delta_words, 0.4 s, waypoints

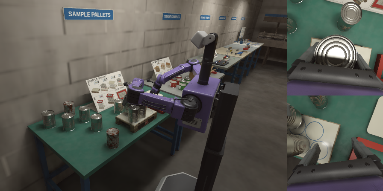R 86 693 1442, -45 89 9, 21 0 98, 94. L -83 679 1316, -35 89 28, 62 0 79, 89. Base. Camera 847, 3 42 91, 100 -6 0

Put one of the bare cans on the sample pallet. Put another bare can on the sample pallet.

R right 1 L right 8 down 10 near 6 tipnear 1 close 10
